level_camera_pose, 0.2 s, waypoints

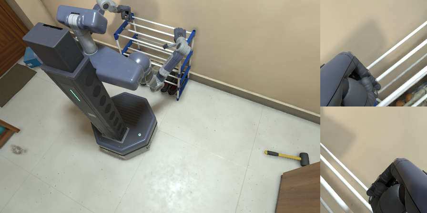R 61 895 1024, -6 80 60, -3 -60 80, 0, tips 22 44 81, 18 47 124, 6 43 75, -10 40 66, -23 38 60. L -264 870 1190, 21 98 0, -61 13 -79, 0, tips 21 -44 81, 18 -46 124, 6 -44 74, -10 -40 66, -22 -39 60. Base. Camera 1586, -5 88 48, 100 5 0
R515724506494580560497440580000t500500500i500500500m500500500r500500500l500500500 L434717547521598500439513421000t500500500i500500500m500500500r500500500l500500500 B500500500

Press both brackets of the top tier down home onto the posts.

R525724498494582556499444583000t501500500i500501501 L424715546531595503435524428000i500498500l500501501
